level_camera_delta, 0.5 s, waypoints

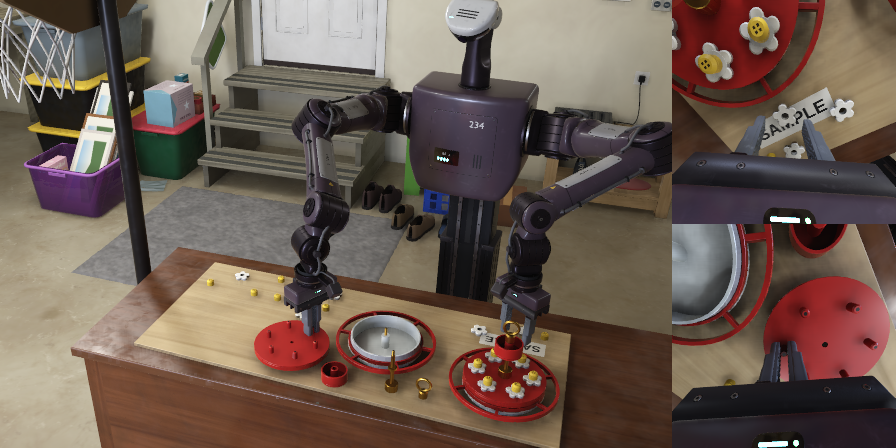R -44 910 1255, 1 100 0, -76 1 -65, 9. L 396 902 1234, 0 100 0, -59 0 81, 48. Base. Camera 954, 0 46 89, 100 -1 0

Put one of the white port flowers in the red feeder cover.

R563437511499479501491 L501500500 B500500500
